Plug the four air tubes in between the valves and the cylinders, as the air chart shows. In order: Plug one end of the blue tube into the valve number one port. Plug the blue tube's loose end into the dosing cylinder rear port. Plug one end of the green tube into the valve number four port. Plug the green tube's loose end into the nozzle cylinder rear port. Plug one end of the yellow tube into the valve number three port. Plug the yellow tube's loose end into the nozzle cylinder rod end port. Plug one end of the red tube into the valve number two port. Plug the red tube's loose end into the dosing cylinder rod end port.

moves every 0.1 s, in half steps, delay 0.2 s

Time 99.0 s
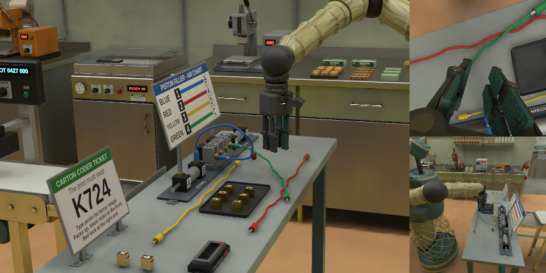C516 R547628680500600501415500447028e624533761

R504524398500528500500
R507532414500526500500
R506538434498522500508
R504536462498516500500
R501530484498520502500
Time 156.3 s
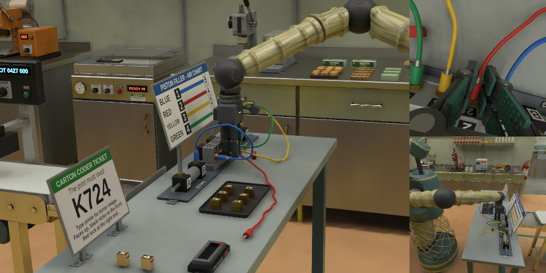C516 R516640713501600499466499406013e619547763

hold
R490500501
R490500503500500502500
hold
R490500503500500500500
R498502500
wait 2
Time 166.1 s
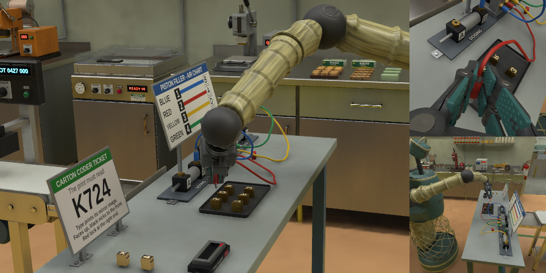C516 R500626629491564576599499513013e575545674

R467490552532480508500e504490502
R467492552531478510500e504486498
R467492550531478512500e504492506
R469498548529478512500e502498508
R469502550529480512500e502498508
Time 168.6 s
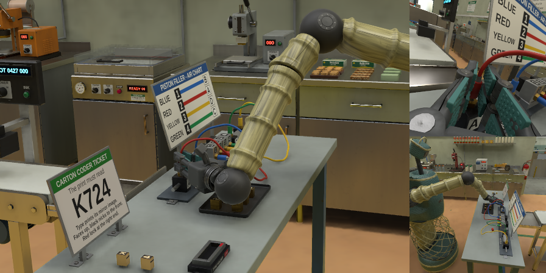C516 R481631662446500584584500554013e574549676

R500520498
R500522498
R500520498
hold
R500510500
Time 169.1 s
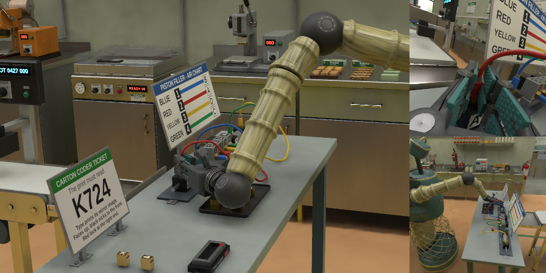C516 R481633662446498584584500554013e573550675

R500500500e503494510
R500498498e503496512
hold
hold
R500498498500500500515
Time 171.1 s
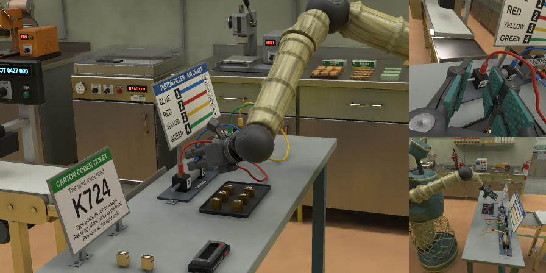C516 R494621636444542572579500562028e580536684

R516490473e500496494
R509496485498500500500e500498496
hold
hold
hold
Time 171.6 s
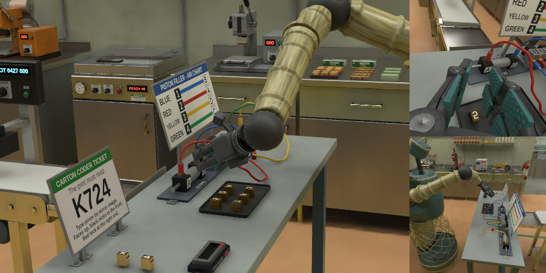C516 R497619629445548568578500562028e580535684

hold
hold
hold
hold
hold
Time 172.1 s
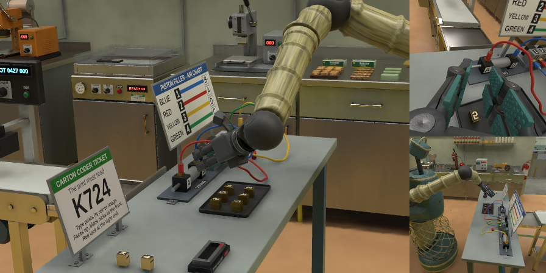C516 R497619629445548569578500562028e580535684

hold
hold
hold
hold
hold
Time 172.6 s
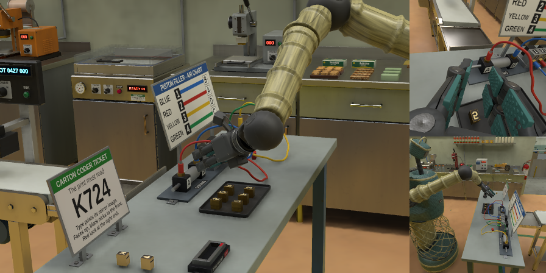C516 R497619629445548569578500562028e580535684

done
